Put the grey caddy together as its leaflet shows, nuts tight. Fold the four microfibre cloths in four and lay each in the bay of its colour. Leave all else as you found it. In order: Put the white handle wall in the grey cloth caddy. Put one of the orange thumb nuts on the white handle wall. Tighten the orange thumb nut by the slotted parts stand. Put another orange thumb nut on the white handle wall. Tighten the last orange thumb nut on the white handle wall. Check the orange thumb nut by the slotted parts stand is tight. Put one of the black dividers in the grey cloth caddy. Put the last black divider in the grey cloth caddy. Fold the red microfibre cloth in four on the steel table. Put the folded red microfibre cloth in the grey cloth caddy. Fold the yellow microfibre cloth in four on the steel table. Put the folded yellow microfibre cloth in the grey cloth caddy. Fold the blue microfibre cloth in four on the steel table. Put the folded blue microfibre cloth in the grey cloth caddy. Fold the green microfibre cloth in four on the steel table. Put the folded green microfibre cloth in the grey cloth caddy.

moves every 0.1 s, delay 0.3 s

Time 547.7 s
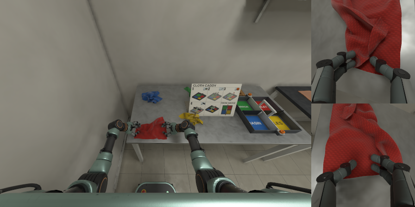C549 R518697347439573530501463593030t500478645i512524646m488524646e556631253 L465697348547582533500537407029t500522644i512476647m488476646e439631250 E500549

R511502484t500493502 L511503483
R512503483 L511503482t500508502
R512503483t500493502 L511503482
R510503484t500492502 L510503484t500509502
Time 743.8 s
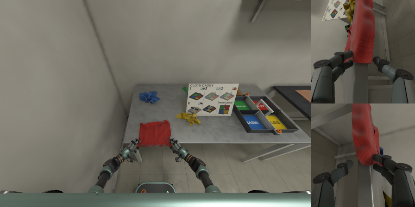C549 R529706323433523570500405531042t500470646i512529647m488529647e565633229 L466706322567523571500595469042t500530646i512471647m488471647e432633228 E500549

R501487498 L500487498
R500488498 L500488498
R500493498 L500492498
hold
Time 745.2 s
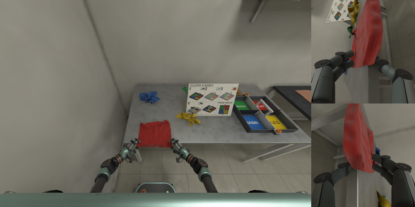C549 R529699321433523570500405531033t500475645i512524646m488526646e566632221 L466699321567523571500595469035t500527645i512474647m488474647e431632221 E500549

R500501497t500503501m500497501 L500500497t500497501
R500501497t500504500i500496500m500496500 L500500497t500498501i500503501m500503501
R500500498t500504500i500496500m500496500 L500501498t500497500i500504500m500504500
R500500498t500505500i500496500m500495500 L500501498t500496500i500505500m500505500
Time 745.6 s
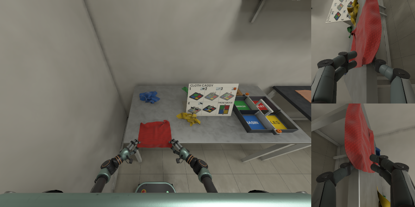C549 R529699320433523570500405531028t500477645i512521646m488523646e566632221 L466699320567523571500595469025t500522644i512480646m488479646e431632220 E500549

R500501497t500505500i500496500m500496500 L501500498t500496500i500505500m500505500
R500501497t500503500i500497500m500496500 L501500497t500496500i500503500
Ri500499500m500499500 Lt500497499i500503499m500503499
Rt500508497i500494498m500494498 Lt500490496i500508497m500508497
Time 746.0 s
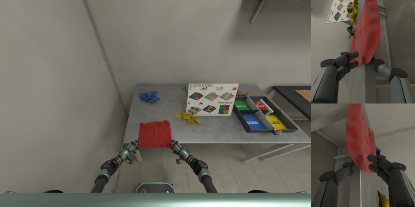C549 R529700319433523570500405531017t500483645i512516646m488518646e566632220 L466700319567523571500595469017t500518645i512484647m488484646e432632220 E500549

Rt500502500i500499500m500499500 Lt500498499i500502499m500502499
Rt500507497i500494498m500494498 Lt500494498i500505498m500505498
Rt500499501i500500501m500500501 Lt500502503i500499502m500499502
Rt500502501i500497501m500497501 Lt500500503i500501502m500501502
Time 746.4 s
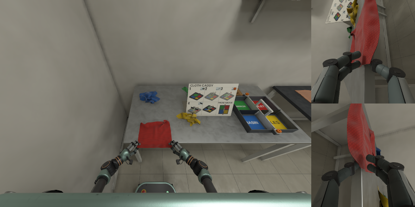C549 R529700319433523570500405531007t500489644i512512645m488514645e565632220 L466700319567523571500595469004t500511643i512490645m488490645e432632220 E500549

Lt500500502i500501502
Rt500503501i500496500m500496500 Lt500496501i500504501m500504501
Rt500504500i500495500m500495500 Lt500495500i500505500m500505500
Rt500504500i500495500m500495500 Lt500495500i500506500m500505500
Rt500505500i500495500m500495500 Lt500494500i500506500m500506500
Rt500506500i500494500m500494500 Lt500494500i500506500m500506500
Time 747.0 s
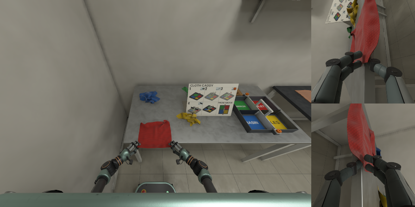C549 R529700319433523570500405531001t500491645i512509646m488510646e565632220 L466700319567523571500595469001t500510646i512492647m488491647e432632220 E500549

Rt500501499i500493499m500493499 Lt500497499i500503499m500502499
Ri500492498m500492499 Lt500490495i500510496m500508496
Rt500508497i500493497m500495498 Lt500483492i500515493m500513494
Rt500516494i500490495m500492496 Lt500480490i500518492m500516493
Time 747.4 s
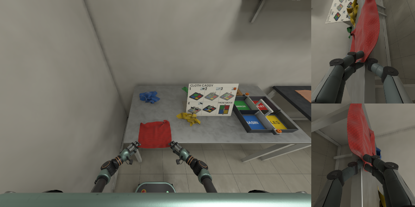C549 R529700319433523570500405531000t500491647i512508649m488508648e565632220 L466700319567523571500595469000t500507647i512494649m488495648e432632220 E500549

Rt500522491i500486493m500488494 Lt500480490
Rt500522489i500483492m500485492
Rt500522489
hold
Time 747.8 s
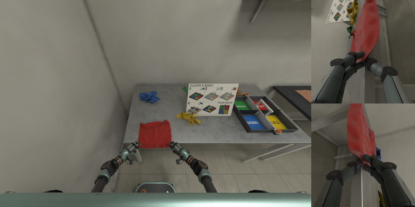C549 R529700319433523570500405531000t500491647i512507649m488506648e565632220 L466700319567523571500595469000t500506647i512495648m488498647e432632220 E500549

Rm500486493
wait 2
R500490501496500500500 L499491501496500500500
R500480503492500500500 L499480503492500500500
R501470505489500500500 L499470505489500500500
R501466505488500501500 L499466506488500500500
R501462506486500501500 L499463507486499500500
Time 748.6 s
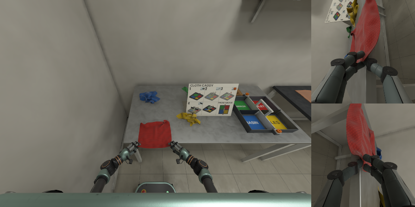C549 R529696320433527569500407536000t500491647i512508649m488506647e566631217 L466696319567527569500593464000t500506647i512496648m488498647e431631217 E500549

R501462507486500500500 L499463507486499500500
R501462506486500500500 L500462506486500500500
R500463504486500501500 L500462504486500499500
R500462503485501501500 L500462503485500499500
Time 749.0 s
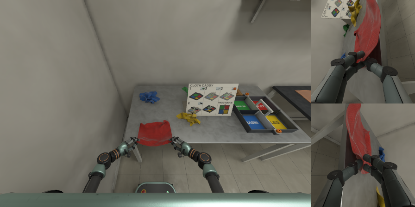C549 R529682322432539563499415553000t500491647i512508649m488506647e569630212 L466682322566540564500585447000t500506647i512496648m488498647e427629212 E500549

R500461503485501500500 L500462503485500499500
R500462504486500500500 L500462503486500500500
R500463504486500500500 L500462503486500500500
R501462503485500500500 L500462503485500500500
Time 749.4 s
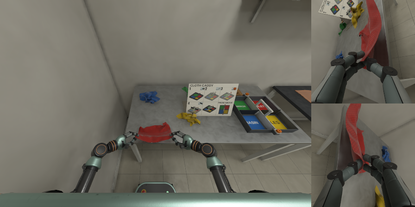C549 R529667324433551554500427569000t500491647i512508649m488506647e572630213 L466667324567551554500573431000t500505646i512496648m488499647e423629213 E500549

R500462501485500500500 L501462502486500499500
R500461499486500501500 L500461499486500499500
R500461496486500501500 L500461496486500499500
R500461495486500500500 L500461495486500500500
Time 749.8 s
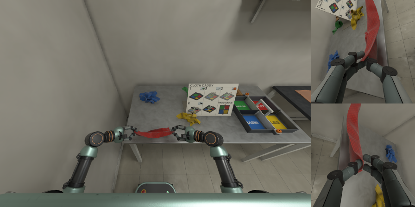C549 R530652325433561542500443582000t500491647i512508649m488506647e576631222 L466652325566561543500557418000t500505646i512495648m488499647e418629221 E500549

R500463494486499500500 L501463494486500500500
R500474486487499500500 L501474487487500500500
R500487478488500501500 L501488478488501499500
R500497474491500501500 L500497474491501499500
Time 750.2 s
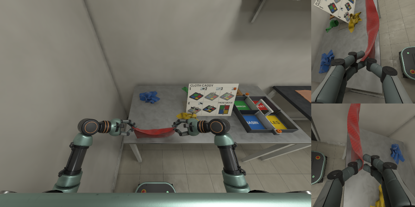C549 R530637323433568530500460592000t500491647i512508649m488506647e579631234 L466637323566568530501540408000t500505646i512495648m488499647e413628233 E500549

R500501475493500500500 L500501475493500500500
R499502484 L500502484
hold
hold
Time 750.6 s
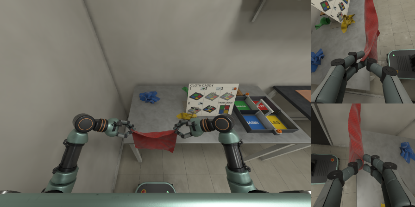C549 R530634314433571520500473596000t500491647i512508649m488506647e582630233 L466635313567572520501527404000t500505646i512495648m488499647e409627232 E500549

hold
hold
hold
hold
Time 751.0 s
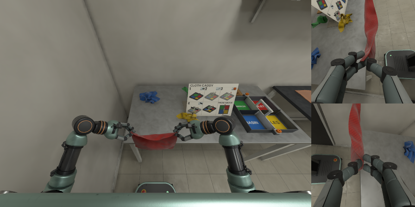C549 R530635312433572519500474597000t500491647i512508649m488506647e582630232 L466635312567572520501526403000t500505646i512495648m488499647e409627231 E500549

R501499497 L500499498
hold
R500499499
hold
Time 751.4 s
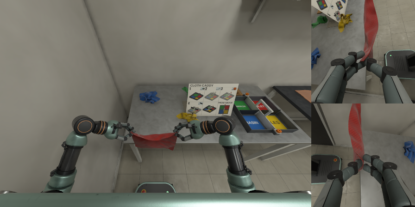C549 R530635312433572519500474597000t500491647i512508649m488506647e582630232 L466635312567572520501526403000t500505646i512495648m488499647e409627231 E500549

R500499499
hold
hold
hold
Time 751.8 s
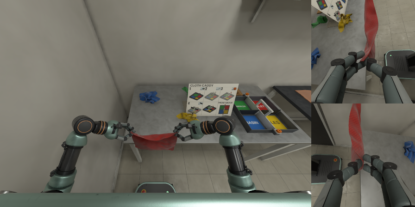C549 R530635312433572519500474597000t500491647i512508649m488506647e582630232 L466635312567572520501526403000t500505646i512495648m488499647e409627231 E500549

hold
hold
hold
hold
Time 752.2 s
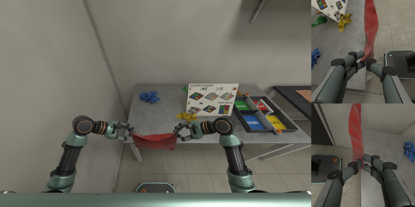C549 R530635312433572519500474597000t500491647i512508649m488506647e583630232 L466635312567572520501526403000t500505646i512495648m488499647e409627231 E500549

hold
hold
hold
hold
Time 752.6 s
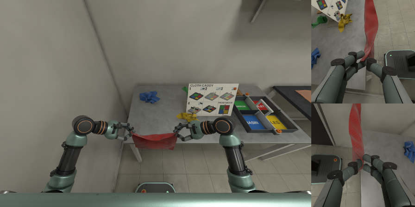C549 R530635312433572519500474597000t500491647i512508649m488506647e583630232 L466635312567572520501526403000t500505646i512495648m488499647e409627231 E500549

hold
hold
hold
hold
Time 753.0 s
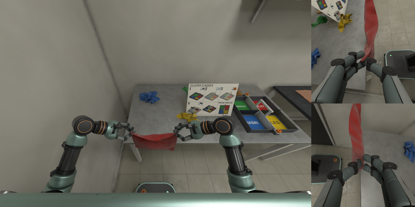C549 R530635312433572519500474597000t500491647i512508649m488506647e583630232 L466635312567572520501526403000t500505646i512495648m488499647e409627231 E500549

hold
hold
hold
R500508498 L500508498
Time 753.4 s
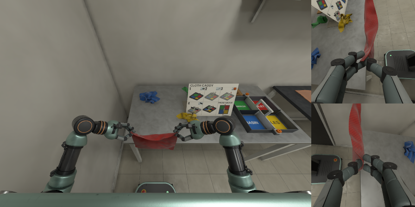C549 R530635312433572519500474597000t500491647i512508649m488506647e583630232 L466635312567572520501526403000t500505646i512495648m488499647e409627231 E500549

R501518498 L500518497
R501527497 L499527496
R501530498500499500500 L499529497500501500500
R501530501 L499530501
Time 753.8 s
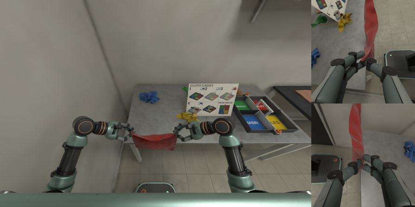C549 R530638312433572519500474597000t500491647i512508649m488506647e582630230 L466638312567572520501526403000t500505646i512495648m488499647e410627229 E500549

R501527507 L499527507
R501521517 L499520518
R500515527 L500514527
R500510532 L500510531
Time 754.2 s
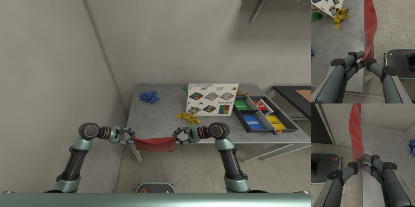C549 R530649313433572518499474597000t500491647i512508649m488506647e579630227 L466649312567572519500526403000t500505646i512495648m488499647e413628226 E500549

R500509532501500500500 L500509532501500500500
R500507532503500500500 L500507532503500500500
R500504531505501500500 L500505531505500500500
R500503531505501500500 L500503531505499500500
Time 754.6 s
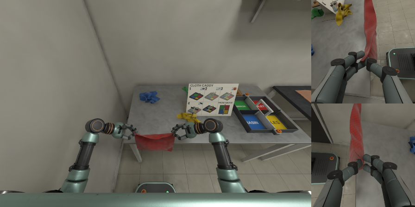C549 R530656325433571518499474597000t500491647i512508649m488506647e574632236 L465656325567572519500526403000t500505646i512495648m488499647e421631236 E500549

R500504531505500500500 L500503531505499500500
R500505532505500500500 L500505532505500500500
R500506532506500499500 L500507532506500500500
R500507531506501499500 L500507531506499500500
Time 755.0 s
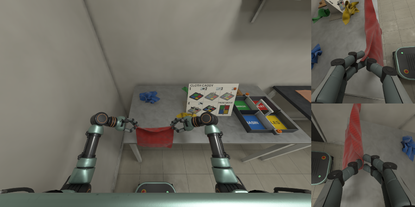C549 R530658339432570523499468595000t500491647i512508649m488506647e571631247 L465658338567570524500532405000t500505646i512495648m488499647e425630246 E500549

R500508531506501500500 L500508531506499501500
R500510530506500500500 L500509530506500501500
R500511530506500500500 L500510530506500500500
R500513530506500500500 L500512530506500500500
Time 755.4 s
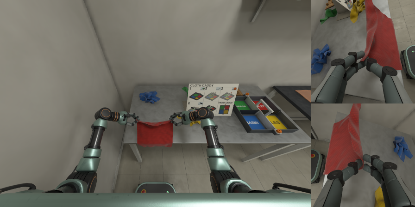C549 R530661352433568529499461592000t500491647i512508649m488506647e569629256 L465662352567568529500539408000t500505646i512496648m488499647e427629255 E500549

R500513528506501500500 L500513528506499500500
R500511523505501500500 L500512522506499500500
R500508517504501499500 L500509517
R500503508503500499500 L500503508502500500500
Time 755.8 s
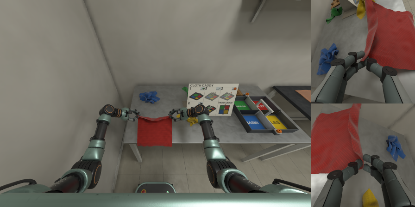C549 R530667364432565534499454589000t500491647i512508649m488506647e567626265 L465667364567566534500546411000t500505646i512496648m488499647e430626264 E500549

L500500502
R501499499 L500499499501500501500
hold
hold
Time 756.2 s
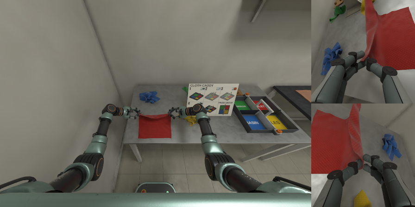C549 R530669369433564536499450587000t500491647i512508649m488506647e566624268 L465669369568564537500549413000t500505646i512496648m488499647e430624268 E500549

R500499499
hold
hold
R499499499 L500498500
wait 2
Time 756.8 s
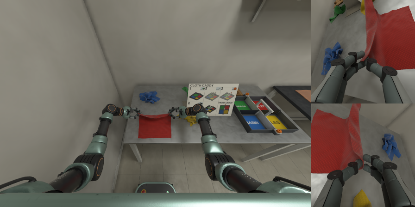C549 R530669370433564537499450587000t500491647i512508649m488506647e566624269 L465669369567564537500550413000t500505646i512496648m488499647e431624268 E500549

hold
hold
R501503494503500500500 L500504494503500500500
R501508489506501500500 L500509489506500500500
R501514483508501500500 L499513483508499500500
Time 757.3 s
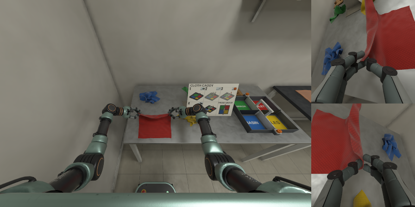C549 R530669370433564537499450587000t500491647i512508649m488506647e566624269 L465669370567564537500550413000t500505646i512496648m488499647e431624268 E500549

R500515480509501500500 L499514481510499499500
R500517477510500500500 L499517477510500500500
R500516476509500501500 L500517476509500500500
R500517474509500500500 L500517475509500500500
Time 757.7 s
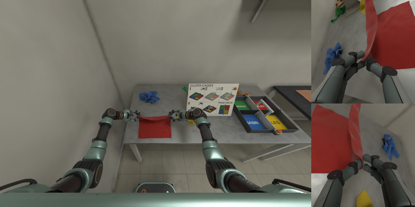C549 R530673365433561542500443582000t500491647i512508649m488506647e566627263 L465673365567561543500557418000t500505646i512496648m488499647e430626263 E500549

R500517474508500500500 L500516474509500500500
R500516474509500500500i500486493 L500517474509500500500
R500517475509500500500 L500517474509500500500
R500519474510500500500 L500519474510500499500
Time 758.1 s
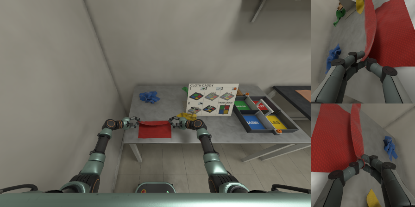C549 R530681355433555550500432573000t500494646i512504647m488505647e567631247 L465681355567554551500568427000t500505646i512496648m488499647e430631247 E500549

R500518475510500501500 L500518474510500499500
R500518473510500500500 L500519474510500500500
R500517474510500500500 L500517475510500500500
R500514479508500500500 L500514479508500500500
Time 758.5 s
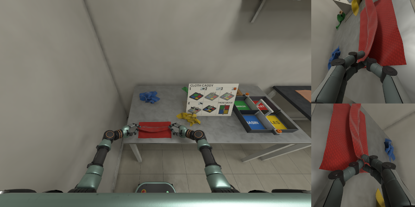C549 R530689345433547557500423564000t500494646i512504647m488505647e567633237 L465689345567547558501577437000t500505646i512496648m488499647e430632237 E500549

R500510484506500500500 L500510484506500500500
R500505491504500500500 L500505491504500500500
R500502496
hold
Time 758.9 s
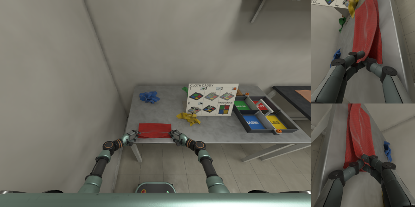C549 R530694338433541562500417555000t500494646i512504647m488505647e567633232 L465694338567541562500584445000t500505646i512496648m488499647e430632232 E500549

hold
hold
R500498499499500500500t500518490i500488493m500488494 L500498499499500500500t500483491i500515492m500511494
R500497498498500500500t500511494i500493496m500492496 L500498498498500500500t500489494i500510494m500506496
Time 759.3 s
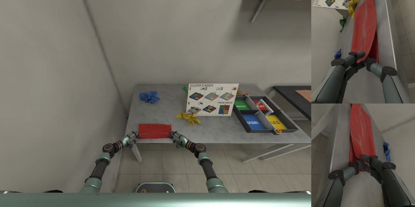C549 R530695336433539563500415553000t500494646i512504647m488505647e567633230 L465695336567539563501585447000t500505646i512496648m488499647e430632230 E500549

R500497498498500500500t500498498i500505499m500504499 L500497498498500500500t500503498i500496498m500493499
R500497498498500500500t500498499i500504500m500502500 L500497498498500501500t500502499i500499498m500496500
R500497499497500500500t500489499i500513500m500511500 L500497499497500501500t500511500i500490499m500487501
Rt500489500i500512500 L500497499t500513500i500488499m500486500
R500498499t500492500i500508500m500508500 L500498499499500500500t500511500i500489500m500488500
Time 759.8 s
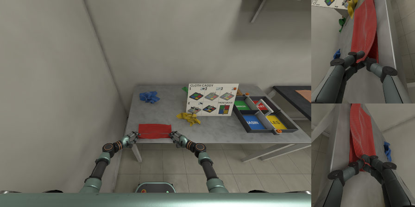C549 R530695336433541562500416555000t500493646i512505647m488506647e567633230 L465695336567540563501584445000t500505646i512495648m488498646e430632230 E500549

Ri500503500m500503500 Lt500504500i500495500m500495500
Lm500500501
Li500501500m500502500
Rt500498500i500502500m500502500 Lt500501500i500499500m500499500
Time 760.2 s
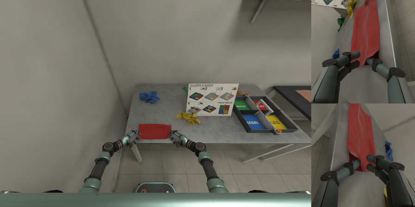C549 R530694336433542561500418557017t500483645i512517647m488516647e567633229 L465694336566543561500582443018t500518645i512483646m488483646e430632229 E500549

R505499497497500500500 L495498497497500500500
R512498494494500500500t500499500i500501500 L489497494494500499500
R516494492492500499500 L484494492492500500500
R516489492490500499500 L484490492490500500500
R511485495489501499500 L488485495489499501500
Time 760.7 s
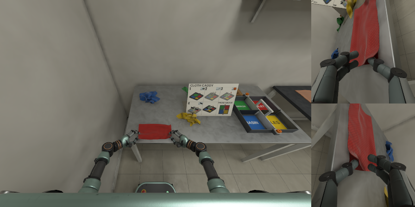C549 R532694335433545559500420560020t500481645i512518647m488518647e568632229 L463694335567545560500580440020t500519645i512482646m488482647e428632229 E500549

R507482498489501499500 L493481498489499501500
R504483499490501499500 L496482499490499501500
R504485500492501499500 L497485500492499501500
R502490499495501499500 L498491499495499501500
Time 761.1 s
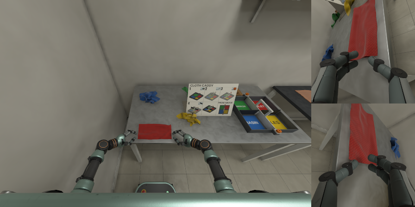C549 R537690333434553554500429570020t500481645i512518647m488518647e573632227 L458690333566553554500571430020t500519645i512482646m488482647e423631227 E500549

hold
hold
hold
R495500502498500500500t500498500i500502500m500502500 L505500506498500500500t500502500i500498500m500498500
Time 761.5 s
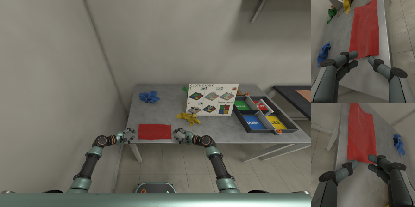C549 R538685332436559549499436577020t500481645i512518647m488518647e575631226 L457685332564559549500564423020t500519645i512482646m488482647e421631227 E500549

R489501505496501499500t500494500i500506500m500506500 L510500513496500499500t500506500i500494500m500494500
R483501507493501499500 L515501520494501498500
R480502508492501499500 L516502522493501499500m500496500
R479502508492501499500 L517502524492501499500
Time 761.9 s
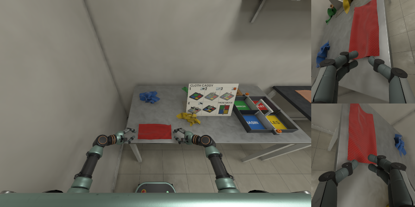C549 R536685334436561547500438579024t500479645i512520647m488520647e572632229 L459685335565560548501562421024t500521645i512480646m488480647e423631230 E500549

R479502507492501498500 L518501523492501499500
R479501507492500498500 L518501523492501499500
R479502508491500499500 L518501523492501499500
R479502508491501499500 L518502524492501499500
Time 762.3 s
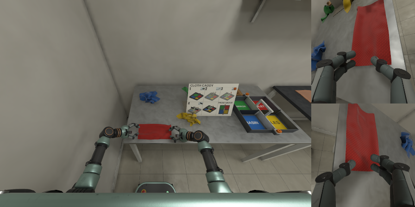C549 R529687336438566542500446584032t500475645i512524647m488524647e566633232 L465687343566563541501554416032t500525645i512476646m488476647e428632240 E500549

R479502508492501498500 L517502524492501499500
R479501508492501498500 L517502524492500499500
R480503508492501499500 L517502522492500498500
R487510504495501499500 L513508516494501499500
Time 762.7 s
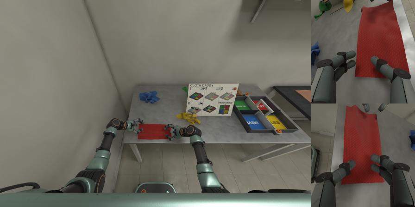C549 R520688339439572534500457590032t500475645i512524647m488524647e557633240 L472688353568566533500544410032t500525645i512476646m488476647e434630255 E500549

R494517501 L509514511496501500500
R499518499499500500500 L504518504
R501514499 L501515500
R501508499 L500509498
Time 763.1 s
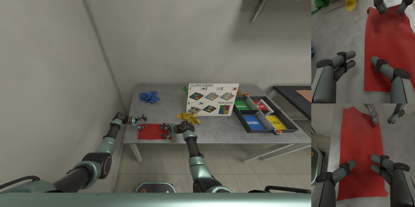C549 R513692342441576528500465594032t500475645i512524647m488524647e550631247 L479692361570567525500534406032t500525645i512476646m488476647e439622273 E500549

hold
hold
Rt500499501
hold
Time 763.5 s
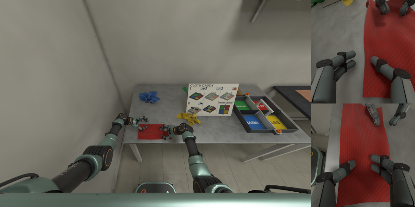C549 R513696342441576527500466594031t500476645i512524647m488524647e551631249 L479696362570567525500534406032t500525645i512476646m488476647e439620277 E500549

R502500502501500499500t500498501 L499500497
R503500505 L498500494500499500500
R505500508 L496500491
R505500509 L496499490
R505500510 L497499489
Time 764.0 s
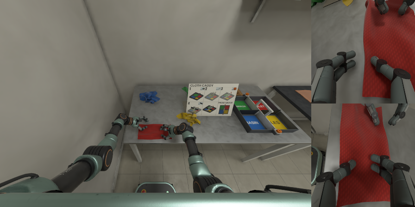C549 R514696343441576528500466594031t500476645i512524647m488524647e551631250 L478697361569568525501534406031t500525645i512476646m488476647e439621275 E500549

R505500511t500497501 L498499489
R505500511 L499500489
R504500511 L500499489
R503500510 L501499489
